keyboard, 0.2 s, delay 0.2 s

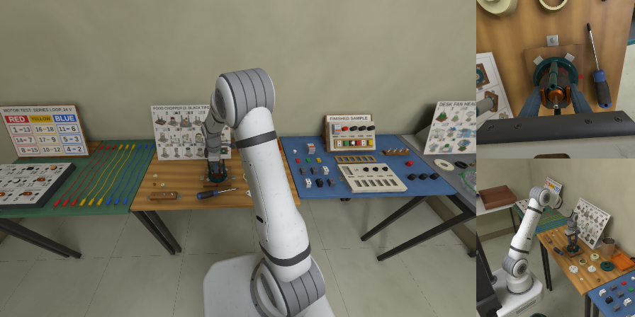R -106 623 564, 0 100 0, 3 0 -100, 47. Base. Camera 710, 0 71 71, 100 0 0

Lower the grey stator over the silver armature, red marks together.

> f1 z15
